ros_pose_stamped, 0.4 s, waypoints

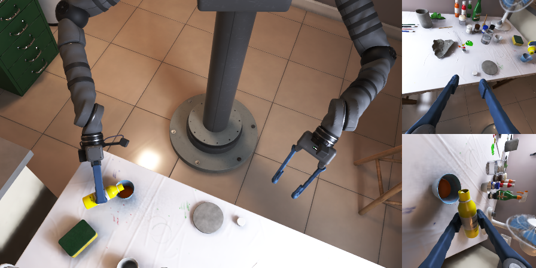R 659 -473 817, 81 9 -57, 54 24 81, 36. L 685 73 927, 51 -50 -69, -69 -72 1, 52. Camera 1005 -249 1837, -48 8 -88, 6 100 6
right_pose: {position: {x: 0.6591, y: -0.4735, z: 0.8168}, orientation: {x: 0.528, y: 0.712, z: 0.314, w: 0.339}}
right_gripper: {position: 0.0357}
left_pose: {position: {x: 0.6846, y: 0.0732, z: 0.9270}, orientation: {x: 0.855, y: -0.341, z: 0.361, w: 0.150}}
left_gripper: {position: 0.0519}

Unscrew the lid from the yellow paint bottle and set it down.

right_pose: {position: {x: 0.6594, y: -0.4737, z: 0.8168}, orientation: {x: 0.526, y: 0.712, z: 0.314, w: 0.341}}
right_gripper: {position: 0.0259}
left_pose: {position: {x: 0.6798, y: 0.0831, z: 0.9402}, orientation: {x: 0.850, y: -0.341, z: 0.369, w: 0.157}}
